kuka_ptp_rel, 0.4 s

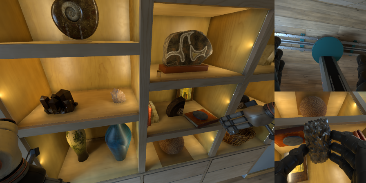R joints 103 112 -89 111 -77 69 82, 413 -552 1109, 58 19 -79, -14 98 14, 37, tips 0 -29 145, 23 24 146, 0 26 146, -23 23 146. L joints 103 57 -101 128 -85 79 -19, 384 212 1015, 5 -9 -99, 1 -100 9, 126, tips 0 76 145, 23 -74 147, 0 -74 147, -23 -74 147. Torso joints 707. Base. Camera 139 -26 1469, 87 -24 -43, -27 -96 0

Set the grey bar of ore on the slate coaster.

R: PTP_REL {A1 -3.73, A2 -8.52, A3 -3.98, A4 -9.94, A5 -2.46, A6 -7.55, A7 0.49}
R: GRIP(21.8)
L: PTP_REL {A1 0.04, A2 -0.01, A3 0.02, A4 0.08, A5 0.00, A6 0.02, A7 0.10}
